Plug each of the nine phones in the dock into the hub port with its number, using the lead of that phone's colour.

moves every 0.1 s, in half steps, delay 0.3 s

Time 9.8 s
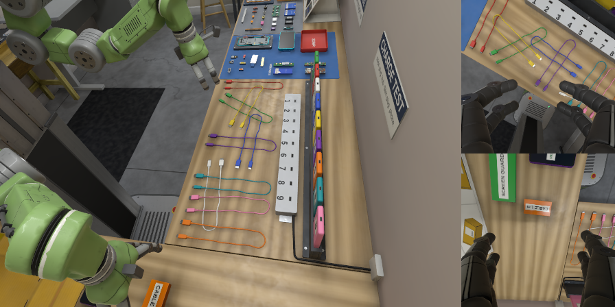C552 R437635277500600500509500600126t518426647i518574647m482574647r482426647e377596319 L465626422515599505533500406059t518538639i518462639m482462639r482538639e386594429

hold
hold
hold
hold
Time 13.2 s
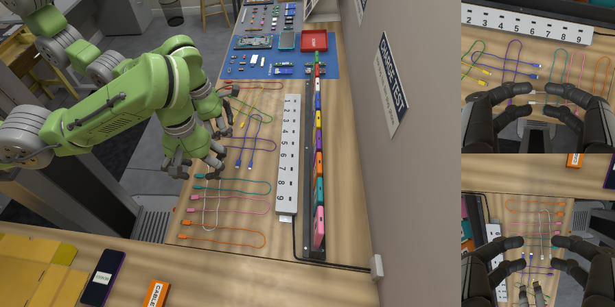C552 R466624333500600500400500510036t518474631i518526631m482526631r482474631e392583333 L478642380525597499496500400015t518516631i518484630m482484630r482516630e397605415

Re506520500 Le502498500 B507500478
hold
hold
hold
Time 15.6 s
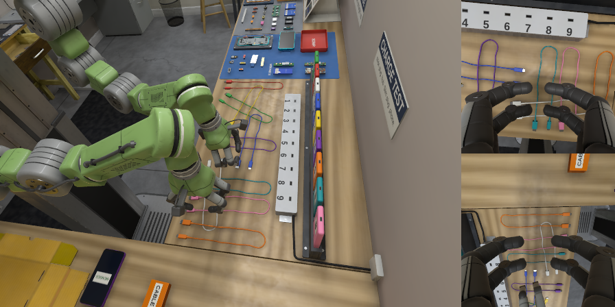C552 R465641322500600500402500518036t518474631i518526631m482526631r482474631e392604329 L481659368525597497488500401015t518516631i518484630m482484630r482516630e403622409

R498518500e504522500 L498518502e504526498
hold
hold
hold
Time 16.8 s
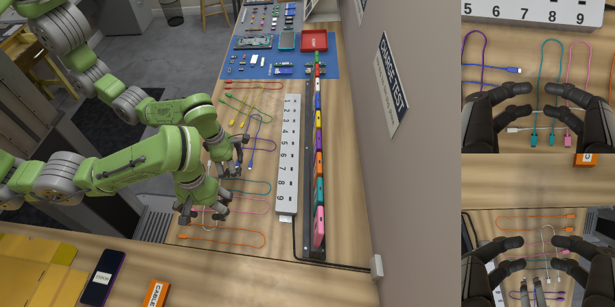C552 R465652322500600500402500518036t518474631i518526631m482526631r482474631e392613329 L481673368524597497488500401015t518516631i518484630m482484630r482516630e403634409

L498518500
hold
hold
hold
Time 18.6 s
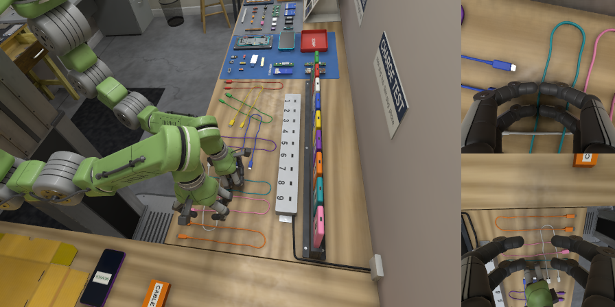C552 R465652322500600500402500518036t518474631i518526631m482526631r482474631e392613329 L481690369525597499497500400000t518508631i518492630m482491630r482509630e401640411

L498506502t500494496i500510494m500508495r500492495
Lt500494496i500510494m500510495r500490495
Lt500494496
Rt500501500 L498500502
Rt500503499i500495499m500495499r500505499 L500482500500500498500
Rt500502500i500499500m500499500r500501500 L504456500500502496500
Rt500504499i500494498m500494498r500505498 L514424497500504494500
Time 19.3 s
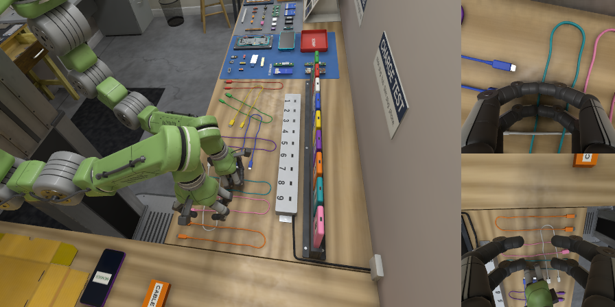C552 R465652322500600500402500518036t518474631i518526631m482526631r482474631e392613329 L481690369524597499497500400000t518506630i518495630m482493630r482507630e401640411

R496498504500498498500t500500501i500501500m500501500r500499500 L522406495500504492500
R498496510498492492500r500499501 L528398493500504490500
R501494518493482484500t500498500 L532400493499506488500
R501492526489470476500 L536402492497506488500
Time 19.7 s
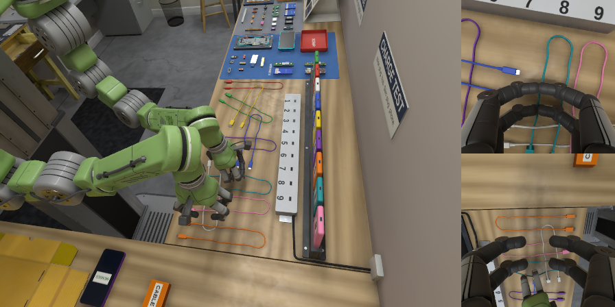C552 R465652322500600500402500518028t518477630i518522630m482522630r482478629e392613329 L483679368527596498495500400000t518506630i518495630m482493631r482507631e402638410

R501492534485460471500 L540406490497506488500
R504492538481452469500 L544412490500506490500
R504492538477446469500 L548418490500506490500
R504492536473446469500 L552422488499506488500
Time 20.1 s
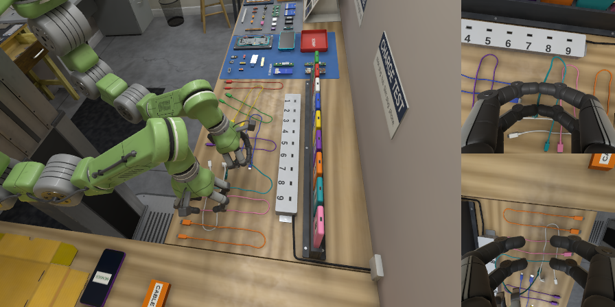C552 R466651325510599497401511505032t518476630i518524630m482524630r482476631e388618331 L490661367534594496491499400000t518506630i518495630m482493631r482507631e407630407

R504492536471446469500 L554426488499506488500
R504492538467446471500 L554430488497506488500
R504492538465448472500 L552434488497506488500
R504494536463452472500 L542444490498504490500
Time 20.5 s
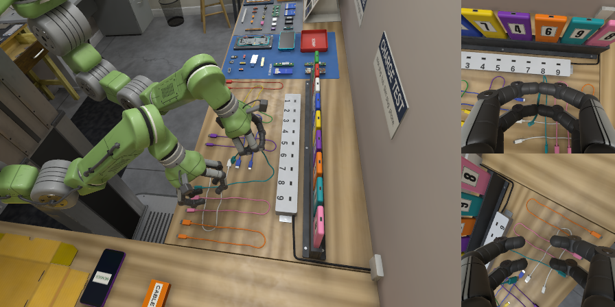C552 R468649334539591489414532460033t518476630i518524630m482524630r482476631e377626334 L502641364542591494486500401000t518506630i518495630m482493631r482507631e415621403

R504494536459452472500 L530458495500504492500
R504494538455454472500 L516476497
R506496538455458472500
R508500538457466470500 L498498500
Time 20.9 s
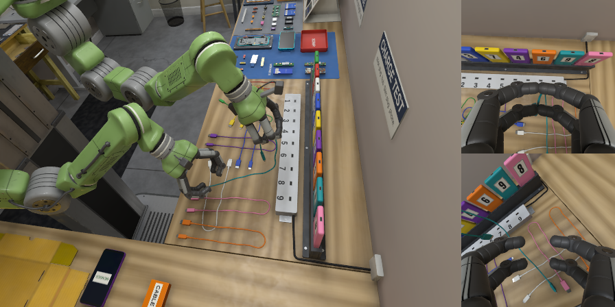C552 R470647341562577485443531424033t518475630i518524630m482524630r482476631e366633334 L512629362548588492483500401000t518506630i518495630m482493631r482507631e423613400

R512502540461472470500
R514504541467480467500
R516506543474488465500
R516510545482494463500
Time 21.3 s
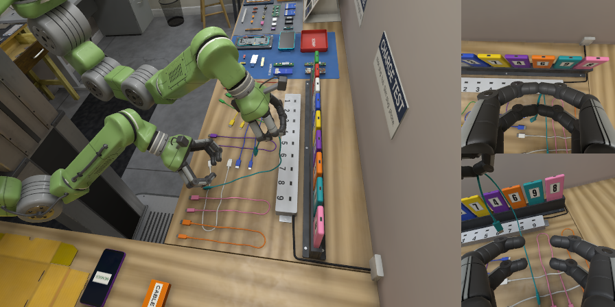C552 R472646349580557483472511405033t518475630i518524630m482524630r482476631e356638332 L514627361549587492482501402000t518506630i518495630m482493631r482507631e425611399

R518512545488498462500
R518514545492498462500
R518514543492498464500
R513510533495500470500
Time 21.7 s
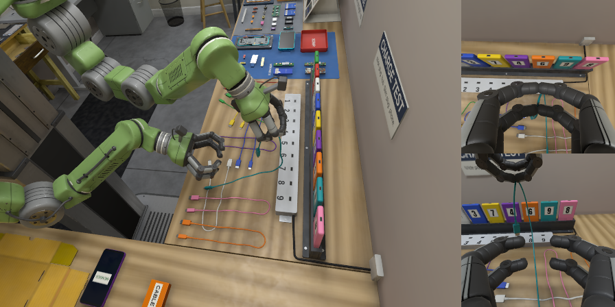C552 R476647358593532482481500402033t518475630i518524630m482524630r482476631e353644331 L514627361549587492482501402000t518506630i518495630m482493631r482507631e425611399

R509506526497500478500
R505502514e508520506 Le502498500
hold
hold
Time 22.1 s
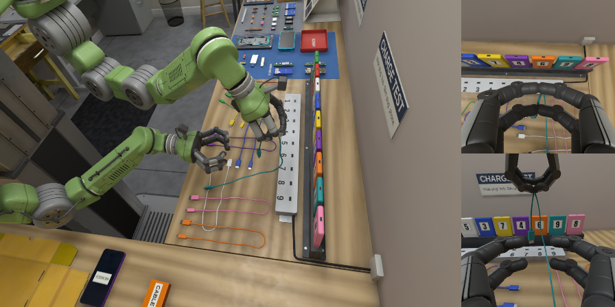C552 R480649366598509481481500402033t518475630i518524630m482524630r482476631e356649332 L514627361549587492482501402000t518506630i518495630m482493631r482507631e425611399

hold
R498500500
hold
R510498498500500502500 L496498498502502500500
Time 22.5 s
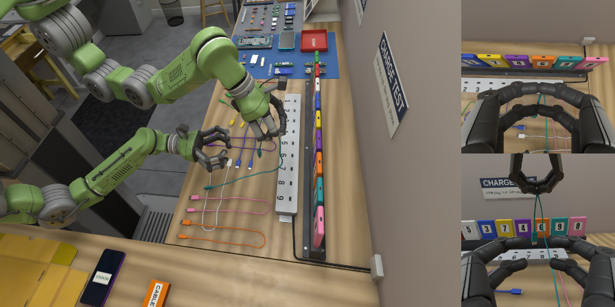C552 R480649367598506481481501402033t518475630i518524630m482524630r482476631e357652333 L514627361549587492482501402000t518506630i518495630m482493631r482507631e425611399

R530496493504500506500 L496500494504510500500
R544494490508498510500 L494500490508516498500
R546494488511498514500 L491502486512522497500
R534494491506500510500 L489502484514524497500
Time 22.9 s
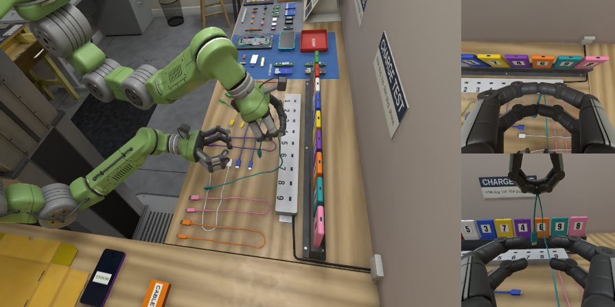C552 R482649367598507481481501402033t518475630i518524630m482524630r482476631e357652334 L514627361549587492481502402000t518506630i518495630m482493631r482507631e425611399

L489502482514526497500
R500498500 L489502482514524499500
L489502482514524499500
L491500486512522497500
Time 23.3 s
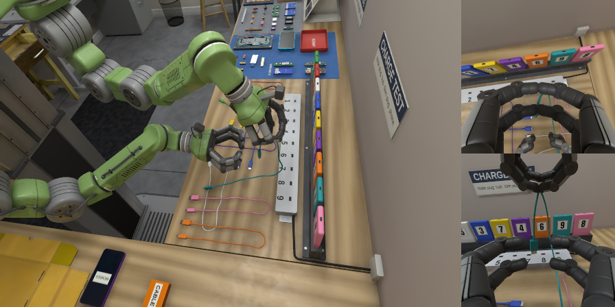C552 R491648365597515482481505402033t518476630i518524630m482524630r482476631e363650337 L512628358549587491465510407000t518506630i518495630m482493631r482507631e424610398

L493500488510518498500
L496500492506512500500
hold
hold
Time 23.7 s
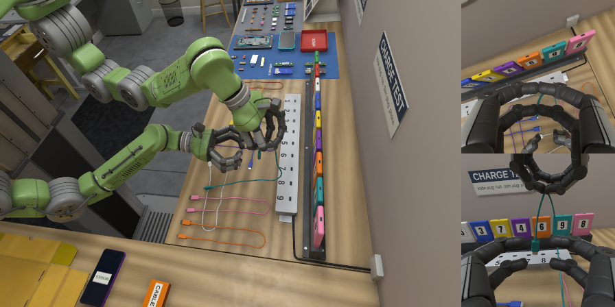C552 R490648365597515482481505402033t518475630i518524630m482524630r482476631e364650337 L511628354548587492450519415000t518506630i518495630m482493631r482507631e423609397

L496498502
hold
hold
hold
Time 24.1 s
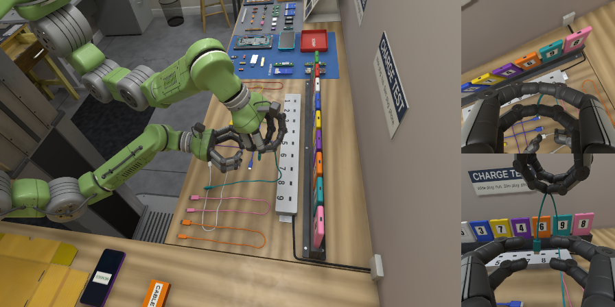C552 R490648365597515482481504402033t518475630i518524630m482524630r482476631e364650337 L511628353548588491447521418000t518506630i518495630m482493631r482507631e423609396

R512502499500498494500
R528504497497496486500
R540506494497496486500
R542504494498498490500t500504501i500498501m500498501r500503500
R536502494t500506501i500495501m500495501r500505500
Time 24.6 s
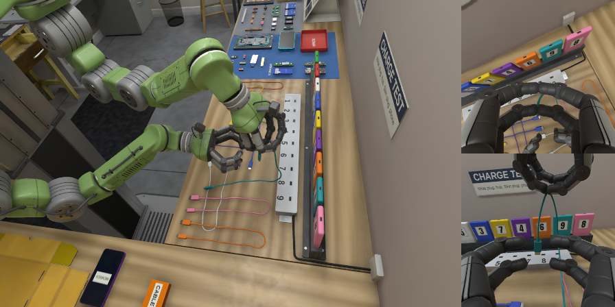C552 R491648365597515482482505402033t518475630i518524630m482524630r482476631e364650337 L510628354548588491447521418000t518506630i518495630m482493631r482507631e423609396

R528500495500500498500t500506500i500495500m500495500r500505500
R514498497i500495500m500495500r500505500
Ri500495500m500495500r500505500
Rt500502500i500495500m500495500r500505500
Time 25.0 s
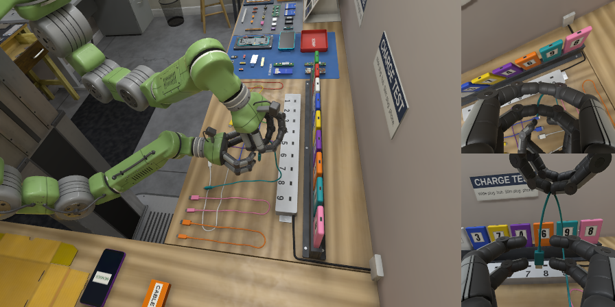C552 R500650364599506484484504401027t518479631i518522631m482522631r482478631e369651339 L511628354548588491447521418000t518506630i518495630m482493631r482507631e423609396

Rt500502500i500495500m500495500r500505500
Rt500503500i500495500m500495500r500505500
Rt500504500i500495500m500500499r500500499
Rt500504500i500495500m500500499r500500499
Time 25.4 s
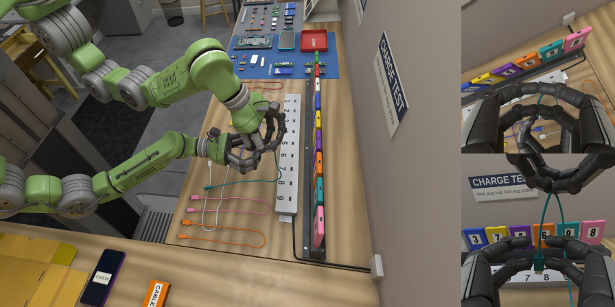C552 R502650363599506484484505401019t518482631i518517631m482517631r482484631e371651340 L510628354548587491447521418000t518506630i518495630m482493631r482507631e423609396

Rt500504500i500495500
Rt500504500i500495500
Rt500504500i500494500
Rt500504500i500494500
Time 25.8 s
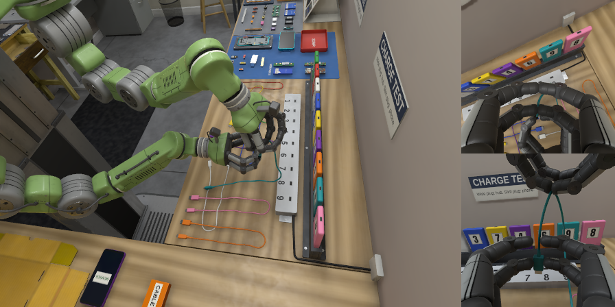C552 R502650363599506484484505401007t518487631i518510631m482515631r482485631e371651340 L510628354548588491447521418000t518506630i518495630m482493631r482507631e423609396

Rt500504500i500494499
Rt500504500
Rt500505499
Rt500504496i500491494m500493497r500507497
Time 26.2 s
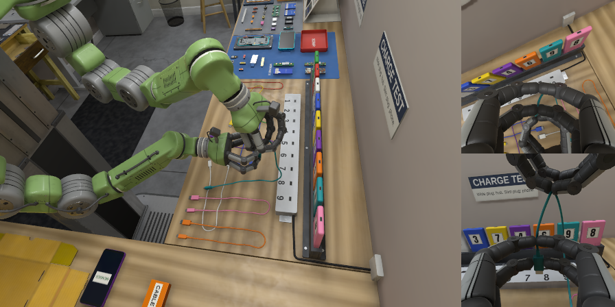C552 R502649363599506484484505401000t518491631i518505632m482515631r482485631e371651340 L510628354548588491447521418000t518506630i518495630m482493631r482507631e423609396

Rt500513489i500477482m500480487r500521487
Rt500521481i500468468m500470476r500530476
Rt500523479i500466464m500468473r500532473
Rt500523479
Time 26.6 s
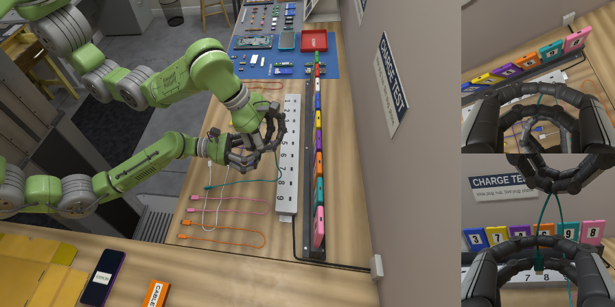C552 R502650363599506484484505401000t518493632i518505633m482515631r482486631e371651340 L510628354548588491447521418000t518506630i518495630m482493631r482507631e423609396

Li500509495m500509494r500491494
Lt500502501i500500501m500501500r500499500
Lt500518509i500481509m500482508r500518508
Lt500531510i500467510m500469510r500531510
Lt500528507i500469508m500470508r500530508
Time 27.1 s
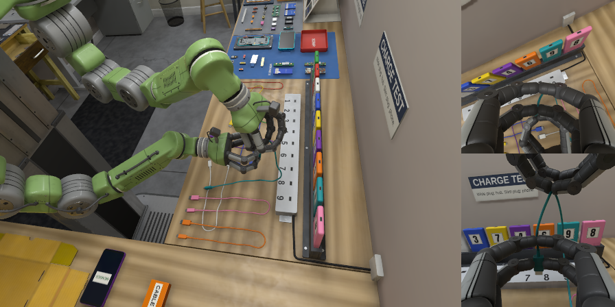C552 R502650363599506484484505401000t518493632i518505633m482514630r482487630e371651340 L510628354548588491447521418000t518506630i518495630m482493631r482507631e423609396

hold
hold
hold
Lt500501500
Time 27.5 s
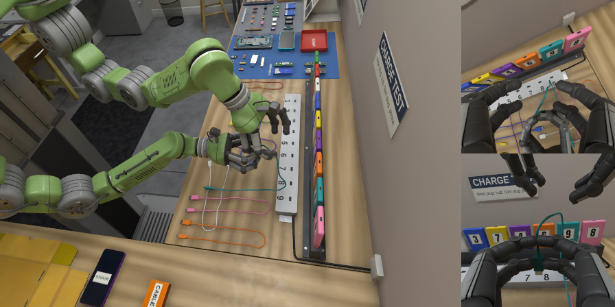C552 R502650363599506484484505401000t518493632i518505633m482514630r482487630e371651340 L510628354548588491447521418055t518536641i518465641m482465641r482535641e423609396

hold
hold
Lt500501500
R500500498 L498498504
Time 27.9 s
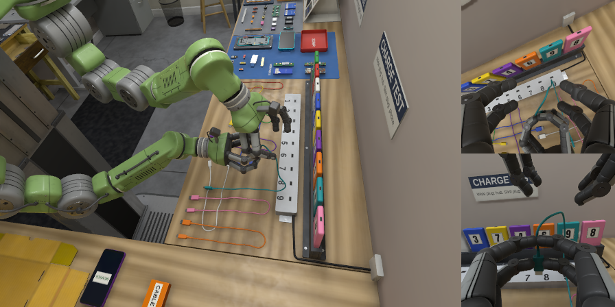C552 R502650363599506484484505401000t518493632i518505633m482514630r482487630e371651340 L510628354548588491447521418062t518539641i518460641m482461641r482539641e423609396

R509506488 L503492522496492502500
R523514473498500500500 L506488546490480504500
R538524458496502500500 L505486566486468509500
R550530448 L501490576483456513500
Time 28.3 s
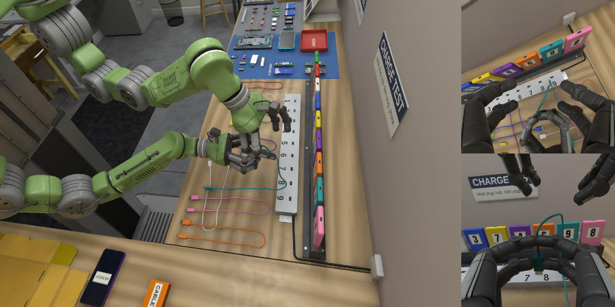C552 R502650363599506484484505401000t518493632i518505633m482514630r482487630e371651340 L511628354548588491448520417063t518540641i518460641m482461641r482539641e423609396

R554534442496502500500 L491500578477444517500
R553536440496502500500 L477514575475434521500
R546544446496502500500 L463526566477430523500
R536550456 L455532560479428523500
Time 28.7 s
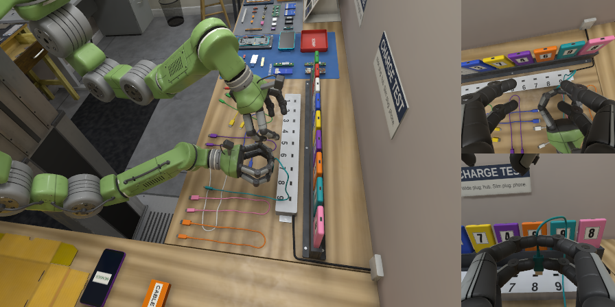C552 R512655353598505483483503401000t518493632i518505633m482514630r482487630e376651339 L511626368543590493471507405064t518540641i518460641m482461641r482539641e424608402

R521548475 L452538554481426523500
R508536492 L450538552483426523500
R500522498 L450538552485426523500e477506527
L450538554487424523500e473498529
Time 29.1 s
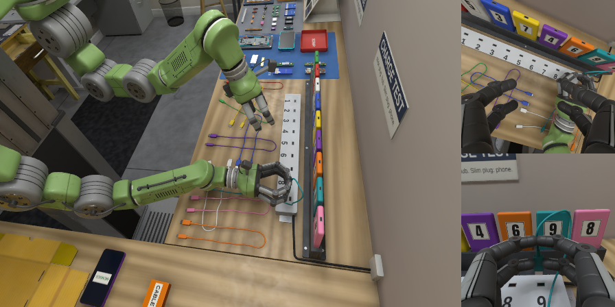C552 R521665343598505482482500402000t518493632i518505633m482514630r482487630e384652338 L503632382532595496522488403064t518540641i518460641m482461641r482539641e422612408

L450540554489424522500e471492527
Re502500502 L450540552493426520500e473498525
L452540550495432520500
L454540550497440520500
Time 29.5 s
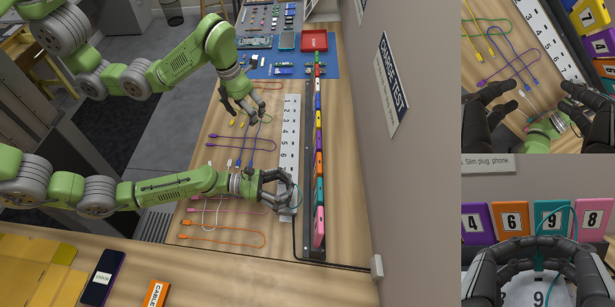C552 R522669343598505482482501402000t518493632i518505633m482514630r482487630e386652338 L493640393518598498571485431064t518540641i518460641m482461641r482539641e417614414

L460532544499454518500
L467526533501468514500
L481514519502484508500
hold
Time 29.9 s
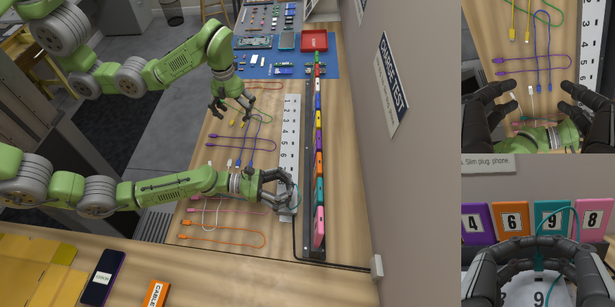C552 R522669343598505482482500402000t518493632i518505633m482514630r482487630e386652338 L483649404505600499596495472064t518540641i518460641m482461641r482539641e411615420

Ri500465464
hold
hold
Rt500524478
